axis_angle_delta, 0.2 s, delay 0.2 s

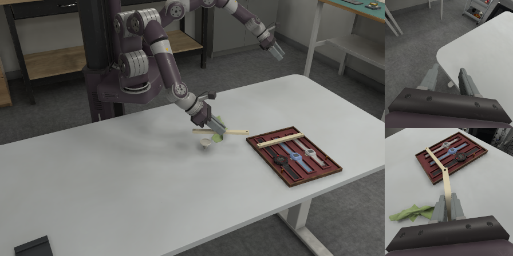R 446 -414 95, 73 6 -68, 9 -100 1, 15. L 706 282 111, 71 -17 -68, -21 -98 1, 50. Base. Camera 482 -1562 869, -10 82 -56, 99 13 1

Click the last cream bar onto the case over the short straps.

right position: -0.4 -0.5 0.0; rotation: 0.82 -0.56 0.10 0.4; gripper: 0.0
left position: -0.4 -0.5 0.5; rotation: 0.85 -0.51 0.10 0.4
base: 2.7 0.6 1.9
